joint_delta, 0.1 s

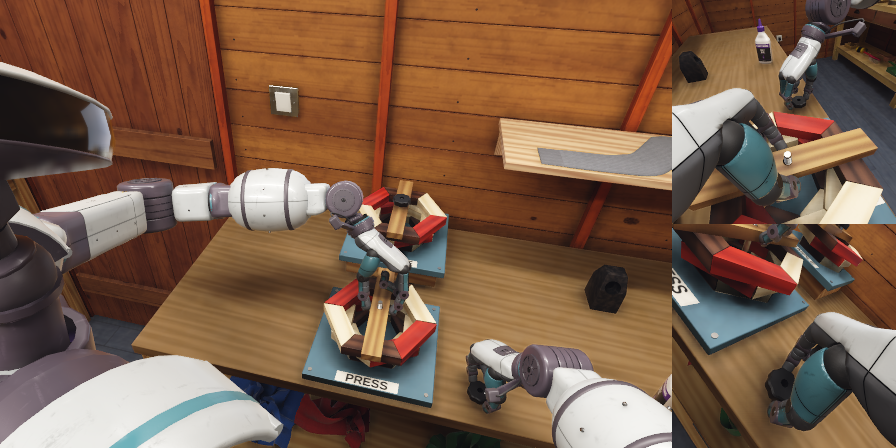R joints 85 68 -100 106 86 -33 -14, 611 -294 21, 0 0 -100, 65 76 0, 28, tips 21 24 153, 22 91 155, 8 54 93. L joints 71 35 -70 95 97 -62 -6, 603 -43 113, -40 -18 -90, -44 90 1, 25, tips 22 -25 153, 23 -85 155, 9 -56 79. Torso joints 558. Base. Camera 3 -376 839, 63 49 -60, 62 -78 1

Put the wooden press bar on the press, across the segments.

R500500500500500500500495t500504500i500496500m500500500 L504501503503502496505508t500506500i499491500m500501504 B500500500
